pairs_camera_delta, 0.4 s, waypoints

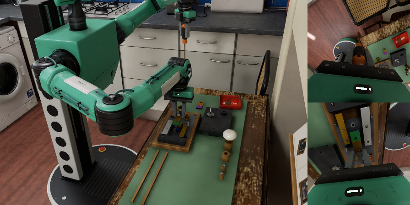R 105 47 1171, 6 85 52, -95 -12 29, 24. L 158 -346 1446, 5 86 50, 55 39 -73, 31. Base. Camera 1469, -5 -86 -51

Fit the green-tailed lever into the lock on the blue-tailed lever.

R: position x=+1 y=+5 z=+3 rotation rx=-0.8 ry=-0.1 rz=+0.3 grip=-24 | L: position x=+0 y=+0 z=+0 grip=-31 | base forward=+0 left=+0 turn_left=+0.0
